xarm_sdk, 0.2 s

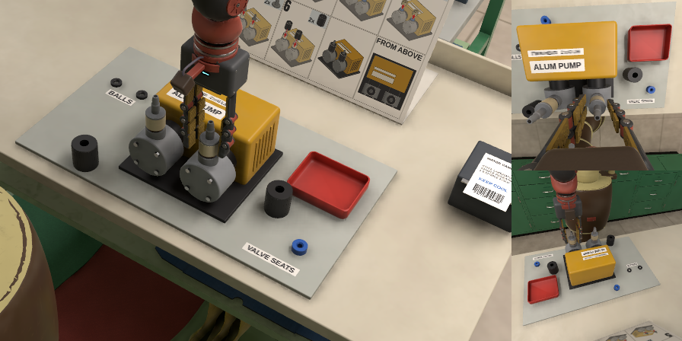R 488 -155 951, -1 0 -100, 5 -100 0, 43. Camera -322 -680 1880, 61 33 -72, 55 -83 9
arm.set_servo_cartesian([487.6, -154.5, 951.0, -180.0, 0.4, 2.9])
arm.set_gripper_position(280)

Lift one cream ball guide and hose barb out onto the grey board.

arm.set_servo_cartesian([487.6, -154.3, 950.8, -180.0, 0.4, 2.9])
arm.set_gripper_position(143)
